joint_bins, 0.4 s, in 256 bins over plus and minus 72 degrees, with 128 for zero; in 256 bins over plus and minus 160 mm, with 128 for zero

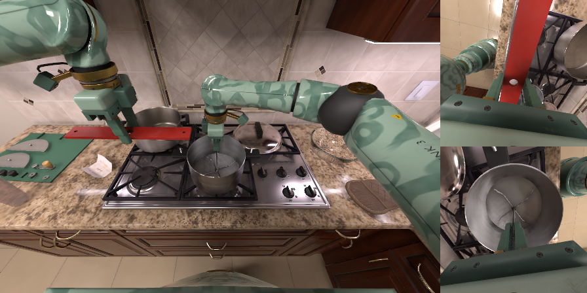R joints 96 4 -99 70 127 -100 6, 495 14 213, 0 0 -100, -100 0 0, 7. L joints 118 50 -96 112 150 -119 12, 396 225 362, 0 0 -100, 100 0 0, 40. Torso joints 466. Base. Head 0 45. Camera 112 0 596, 71 0 -71, 0 -100 0

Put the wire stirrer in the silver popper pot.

127 128 128 128 127 129 128 0 128 128 128 128 128 128 128 68 128 128 128 128 128 128
